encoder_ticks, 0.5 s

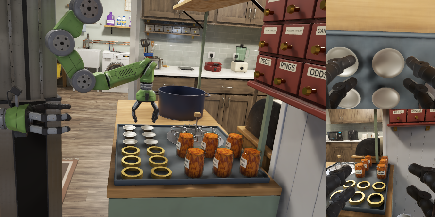R joints 5 -51 83 45 122 -92 14, 438 40 231, 31 95 0, 95 -31 1, 81, tips 18 -49 147, 18 48 147, -18 48 147, -18 -48 147. L joints 84 -36 55 89 130 135 -70, 110 511 70, 0 0 -100, 44 90 0, 71, tips 18 43 147, 18 -44 147, -18 -44 147, -18 44 147. Torso joints 810. Base. Camera 1209 -171 485, -78 56 -27, 57 82 7
2105,1471,2995,2557,3431,996,2211,81,18,-49,147,18,48,147,-18,48,147,-18,-48,147,3007,1635,2669,3062,3525,3583,1246,71,18,43,147,18,-44,147,-18,-44,147,-18,44,147,810,0,0,2048

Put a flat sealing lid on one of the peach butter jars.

2106,1468,2996,2559,3432,995,2211,81,18,-49,147,18,48,147,-18,48,147,-18,-48,147,2984,1696,2589,3033,3577,3503,1339,71,18,43,147,18,-44,147,-18,-44,147,-18,43,147,810,0,0,2048
